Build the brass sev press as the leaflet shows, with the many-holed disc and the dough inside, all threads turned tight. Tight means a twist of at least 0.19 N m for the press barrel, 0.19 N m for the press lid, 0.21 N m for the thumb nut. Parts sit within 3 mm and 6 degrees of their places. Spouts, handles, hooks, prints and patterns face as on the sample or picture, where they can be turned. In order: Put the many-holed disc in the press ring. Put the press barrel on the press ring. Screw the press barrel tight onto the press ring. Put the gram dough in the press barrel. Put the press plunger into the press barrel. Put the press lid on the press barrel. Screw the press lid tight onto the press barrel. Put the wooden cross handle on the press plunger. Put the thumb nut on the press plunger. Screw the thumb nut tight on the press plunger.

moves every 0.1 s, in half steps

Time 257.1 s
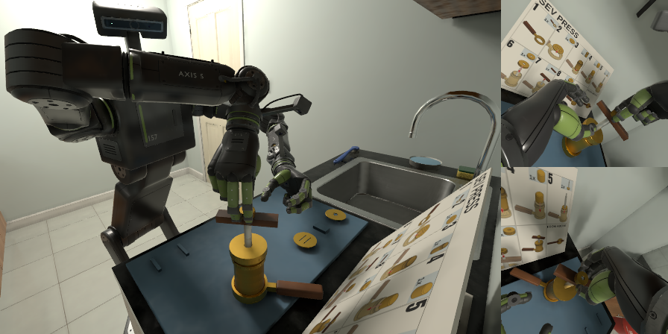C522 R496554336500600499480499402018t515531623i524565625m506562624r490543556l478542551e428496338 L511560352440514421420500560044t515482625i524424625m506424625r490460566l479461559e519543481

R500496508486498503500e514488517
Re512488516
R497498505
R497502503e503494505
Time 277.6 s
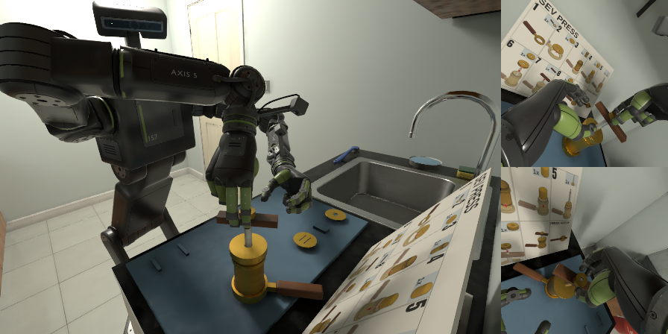C522 R496555336501600505483505402036t514521624i524574625m506571624r490542557l478541552e426495336 L510560353440514421420500560044t515482625i524424625m506424625r490460566l479461559e519543481

Rt501494500r500498507l501498506
Rr500499504l500499503
Rt500501500
Rm500501500r500500502l501499503
Rr500500502
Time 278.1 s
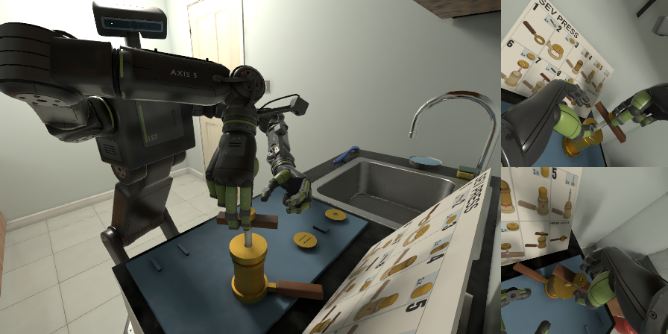C522 R496555336501600505483505402042t515518624i524576625m506575625r490541562l478539556e426495336 L511560353440514421420500560044t515482625i524424625m506424625r490460566l479461559e519543481

Rr500500502
Rr500500502l500500502
R499496502r500500502
R499492506494500501500
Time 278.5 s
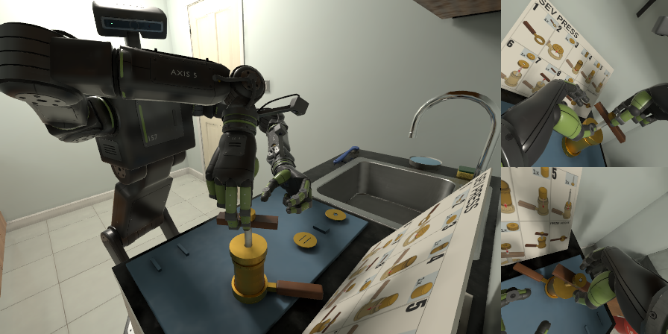C522 R496555336501600505483505402043t515518624i524576625m506576625r490541566l478539560e426495336 L511560352440514421420500560044t515482625i524424625m506424625r490460566l479461559e519543481

R498486511488500501500
R498486509
R499488504
R498492500
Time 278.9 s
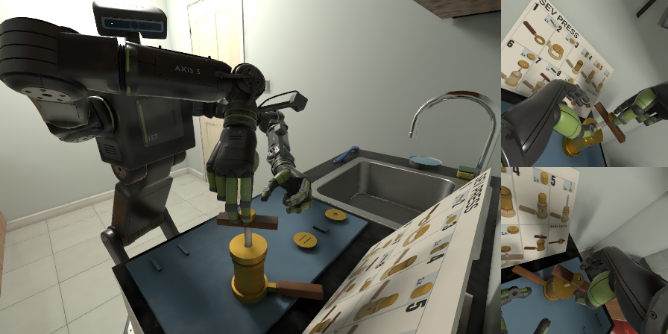C522 R496553337501600500483500401043t515518624i524576625m506576625r490541566l478539560e427493338 L511560353440514421420500560044t515482625i524424625m506424625r490460566l479461559e519543481

hold
hold
R499498502
R499500502t500505500i500494500m500494500
R502512501t500511500i500488500m500488500
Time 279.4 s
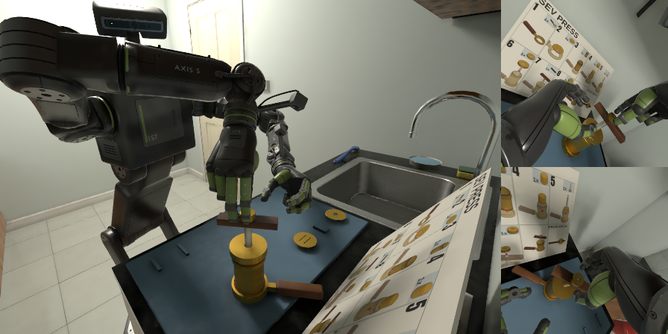C522 R496553337501600500483500401041t515519624i524575625m506575625r490541566l478539560e427493338 L511560353440514421420500560044t515482625i524424625m506424625r490460566l479461559e519543481

R504522501t500511500i500488500m500488500
R504516499500500502500t500510500i500494500m500495500
R500504500t500502500i500499500m500496500
Rt501507498i499494498m500496498r500500499l500500499
